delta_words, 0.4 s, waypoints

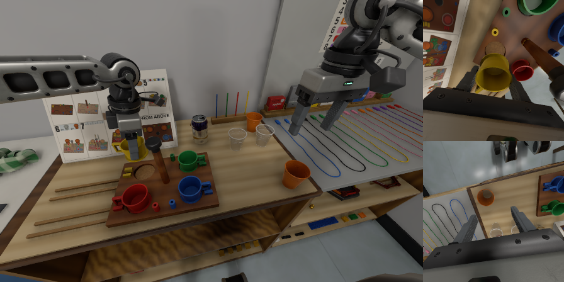R 226 202 279, 0 100 0, -98 0 -22, 75. L -230 304 318, -17 98 -10, 50 0 -87, 65. Base. Head -13 41. Camera 444, 0 66 75, 100 0 0

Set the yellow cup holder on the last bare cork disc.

R up 1 tipaway 0 L left 2 down 58 near 2 ccw 11 close 9
